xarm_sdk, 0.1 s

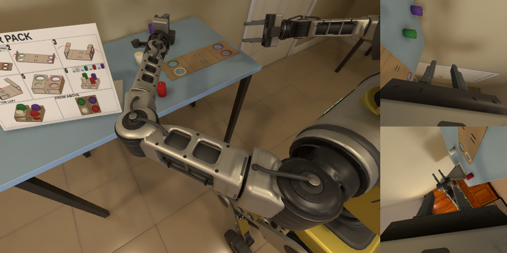R 524 -191 969, 56 83 -3, -31 18 -93, 46. L 705 58 1007, 75 -66 -5, -3 -10 99, 37. Base. Camera 87 394 1336, 47 -32 -82, -59 -81 -2
right.set_servo_cartesian([524.4, -190.6, 968.9, -91.9, 20.9, -34.7])
right.set_gripper_position(356)
left.set_servo_cartesian([705.5, 57.9, 1007.1, 92.6, -5.3, 48.3])
left.set_gripper_position(283)
base.move(0.0, 0.0, 0.0)

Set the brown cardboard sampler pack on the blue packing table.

right.set_servo_cartesian([551.0, -197.3, 958.5, -95.1, 41.1, -47.0])
right.set_gripper_position(317)
left.set_servo_cartesian([719.4, 62.0, 1009.9, 88.6, 16.5, 55.2])
left.set_gripper_position(263)
